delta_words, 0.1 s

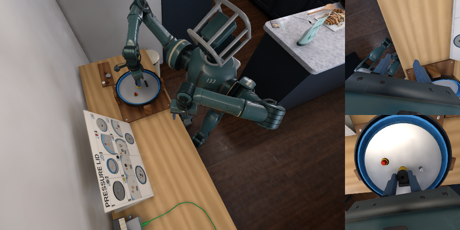R -179 758 616, 1 100 -1, -49 1 87, 30. L 65 707 363, 0 100 0, -99 0 12, 60. Base. Camera 901, 2 88 47, 100 -3 0

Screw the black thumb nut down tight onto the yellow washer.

R down 11 tipaway 0 close 30 L right 0 tipaway 0 B500500500
